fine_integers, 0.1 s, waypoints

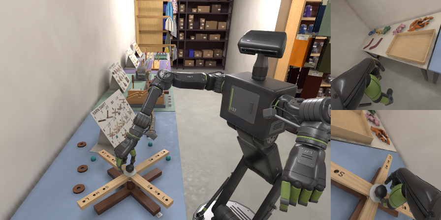R 647 -121 138, 1 0 -100, 97 25 1, 27, tips 9 17 124, 15 74 125, 6 43 74, -10 40 66, -21 39 59. L 442 439 373, 0 -1 -100, -90 -43 0, 38, tips 15 -11 114, 15 -83 115, 6 -43 74, -10 -40 66, -21 -39 59. Base. Camera 879 616 772, -46 -79 -42, -87 50 1
64677,-12107,13834,19204,24778,36,2671,889,1675,12399,1523,7375,12523,640,4317,7431,-1009,4034,6557,-2131,3895,5919,44215,43854,37269,26550,-16703,48,3752,1505,-1070,11393,1494,-8310,11498,607,-4336,7386,-987,-4043,6597,-2121,-3933,5946,0,0,0

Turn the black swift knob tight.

64433,-10844,13905,19222,24747,79,2479,1554,1919,12438,1517,7416,12519,635,4324,7391,-1013,4045,6522,-2135,3921,5899,44121,43746,37359,26578,-16811,52,3735,1495,-1190,11383,1489,-8304,11546,609,-4335,7327,-985,-3961,6624,-2049,-3844,5886,11,30,1
